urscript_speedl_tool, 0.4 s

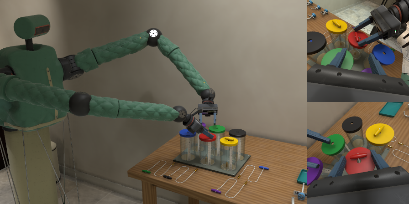R 267 752 1740, 77 62 16, 20 0 -98, 72. L 278 730 1843, -12 53 -84, -99 0 14, 65. Camera 922, -1 31 95, 100 4 0

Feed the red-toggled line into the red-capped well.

speedl(in_tool([0.027, 0.000, -0.087, 0.00, 0.01, 0.00]), a=5) # right
rq_move(88) # right
speedl(in_tool([0.037, 0.002, -0.080, 0.00, 0.00, 0.00]), a=5) # left
rq_move(105) # left
